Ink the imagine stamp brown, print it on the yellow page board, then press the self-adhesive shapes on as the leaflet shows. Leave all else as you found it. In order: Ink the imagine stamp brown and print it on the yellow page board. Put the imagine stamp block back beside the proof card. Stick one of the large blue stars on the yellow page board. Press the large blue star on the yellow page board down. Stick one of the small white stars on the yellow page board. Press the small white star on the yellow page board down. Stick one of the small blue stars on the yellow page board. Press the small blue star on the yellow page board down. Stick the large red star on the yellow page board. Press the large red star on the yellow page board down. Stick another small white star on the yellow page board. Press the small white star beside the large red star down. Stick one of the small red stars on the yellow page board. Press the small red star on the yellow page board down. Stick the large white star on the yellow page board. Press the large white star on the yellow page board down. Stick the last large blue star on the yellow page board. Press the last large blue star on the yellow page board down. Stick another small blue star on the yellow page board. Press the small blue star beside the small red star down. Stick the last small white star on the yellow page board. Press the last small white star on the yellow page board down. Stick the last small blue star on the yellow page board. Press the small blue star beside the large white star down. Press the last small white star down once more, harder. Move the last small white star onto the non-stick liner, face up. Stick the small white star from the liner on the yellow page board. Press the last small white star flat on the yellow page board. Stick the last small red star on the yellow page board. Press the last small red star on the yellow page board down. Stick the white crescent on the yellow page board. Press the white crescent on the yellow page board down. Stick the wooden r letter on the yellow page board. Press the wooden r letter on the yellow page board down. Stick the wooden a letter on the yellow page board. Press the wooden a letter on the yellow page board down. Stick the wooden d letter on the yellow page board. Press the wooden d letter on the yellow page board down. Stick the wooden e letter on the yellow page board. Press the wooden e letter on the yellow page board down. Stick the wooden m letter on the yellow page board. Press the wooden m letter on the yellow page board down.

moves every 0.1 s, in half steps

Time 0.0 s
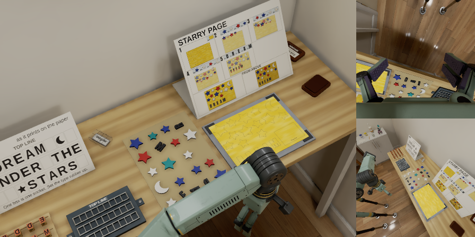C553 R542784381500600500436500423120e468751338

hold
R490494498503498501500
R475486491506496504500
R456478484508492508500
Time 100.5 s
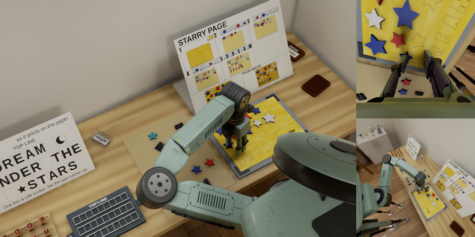C553 R535816457505600496572494431039e477758388

R500496500
R497486497
R482474484504506505500
R466468466508514510500
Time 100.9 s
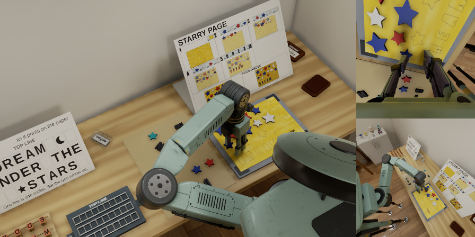C553 R534813455503600497571496430039e477757385

R449474450508522508500
R433482439503526503500
R427490435500528500500
R426494433497530499500e508528399
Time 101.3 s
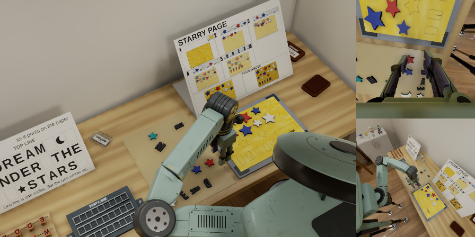C553 R520809443500600501557501418039e476763365

R429498434498530501500e520512398
R429500434498528501500e529504399
R426502433498528501500e536502400
R427504435498528501500e544490408
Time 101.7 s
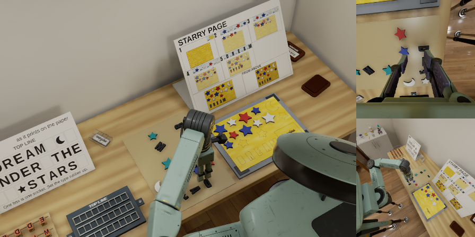C553 R504808429500600501538501407039e481765342

R426508433498530501500e544500414
R429510434498530501500e546498424
R437512442500526500500e540506440
R447514451501520502500e528518458
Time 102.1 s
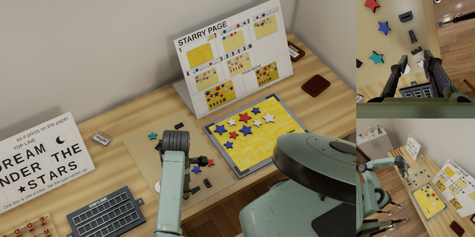C553 R489810415501600500517500401039e491765326

R463516468499514503500e516514471
R480516483498508501500e512498486
R491512493498504501500e508492492
Re501500497
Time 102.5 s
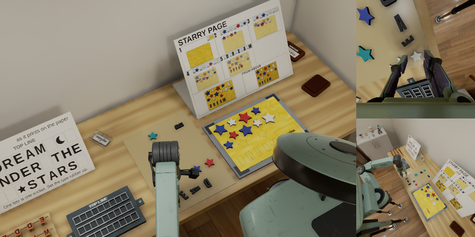C553 R483814410500600500510500400039e494767321

R500500500
hold
hold
R502510499
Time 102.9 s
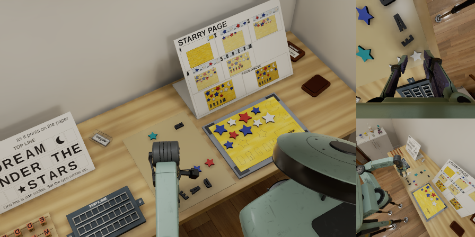C553 R483814410500600500510500400039e494767321

R502520499
R502524499
R500522500
R500516500
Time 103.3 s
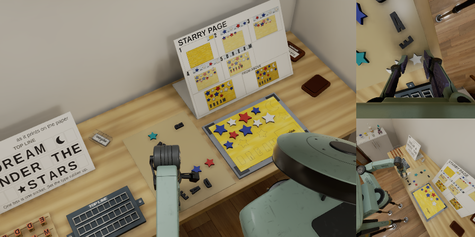C553 R484819410500600500510500400039e493769321

R500508500
R500504500
hold
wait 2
R500498500500502500487
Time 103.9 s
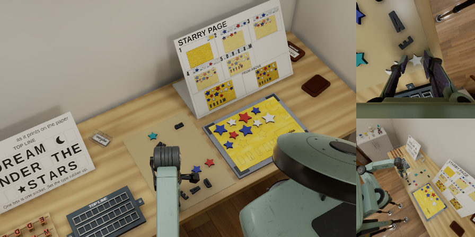C553 R484820410500600500510500400039e493770321

hold
R500500500
hold
hold
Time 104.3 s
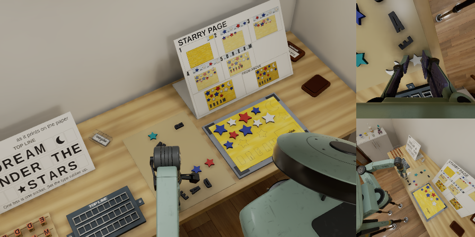C553 R484819410500600500509500400031e493770321

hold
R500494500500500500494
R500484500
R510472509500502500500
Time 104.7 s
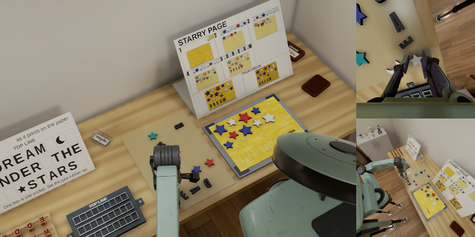C553 R484818410500600500509500400030e493769321

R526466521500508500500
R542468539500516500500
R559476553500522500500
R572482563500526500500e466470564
